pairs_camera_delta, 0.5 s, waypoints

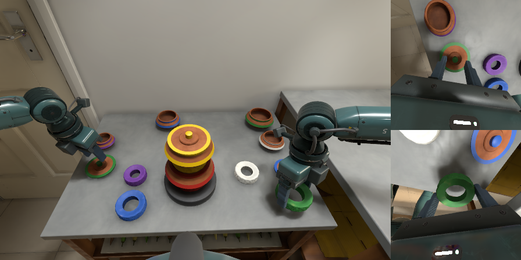R 247 156 477, 10 83 55, 85 -36 39, 83. L -298 73 565, 7 60 80, 94 23 -26, 42. Base. Camera 495, 0 -74 -67

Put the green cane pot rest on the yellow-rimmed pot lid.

R: position x=-129 y=-125 z=-68 rotation rx=-0.2 ry=+0.1 rz=-0.1 grip=-10 | L: position x=+0 y=+0 z=+0 | base forward=+0 left=+0 turn_left=+0.0
